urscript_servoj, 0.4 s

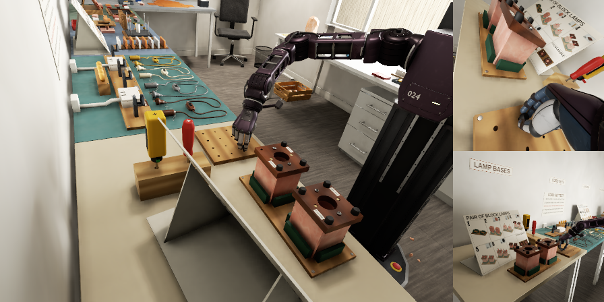R joints 68 65 -87 89 86 -36 -8, 532 -292 36, 0 1 -100, 87 50 0, 9, tips 13 27 104, 20 48 105, 5 49 105, -8 33 53, -17 33 48. Torso joints 622. Base. Camera 1048 235 519, -53 -63 -57, -81 58 10
servoj([1.1894, 1.1304, -1.5220, 1.5453, 1.5059, -0.6252, -0.1479])
rq_move(227)
set_thumb([0.013, 0.027, 0.104])
set_index([0.020, 0.048, 0.105])
set_middle([0.005, 0.049, 0.105])
set_ring([-0.008, 0.033, 0.053])
set_little([-0.017, 0.033, 0.048])
set_torso([0.622])
set_base([0.000, 0.000, 0.0000])

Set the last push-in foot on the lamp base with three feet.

servoj([1.3271, 1.1249, -1.4591, 1.6346, 1.4740, -0.8194, -0.0228])
rq_move(255)
set_thumb([0.014, 0.036, 0.102])
set_index([0.019, 0.043, 0.104])
set_middle([0.005, 0.044, 0.103])
set_ring([-0.008, 0.033, 0.051])
set_little([-0.017, 0.033, 0.046])
set_base([0.000, 0.000, -0.0002])
